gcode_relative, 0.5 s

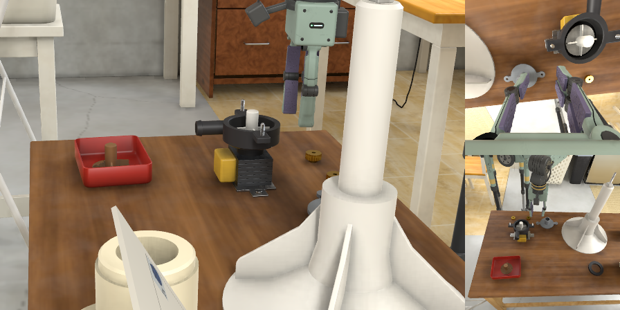R 671 89 798, 1 0 -100, -35 -94 0, 47. Camera 1212 950 1106, -42 -83 -35, -90 44 4

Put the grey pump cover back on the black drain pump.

G91 G1 X-20.4 Y62.7 Z-45.9 A0.0 B0.3 C7.4 S46.5
